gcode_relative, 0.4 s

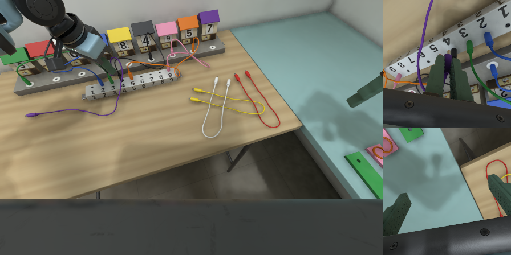R 428 -391 185, 8 1 -100, -7 100 1, 110. L 607 250 107, 24 -14 -96, 47 88 -1, 10. Base. Head 0 60. Camera 213 0 441, 50 0 -87, 0 -100 0

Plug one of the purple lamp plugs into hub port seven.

T2 G91 G1 X16.2 Y-34.7 Z3.5 A-2.9 B-6.6 C15.1 S0.0
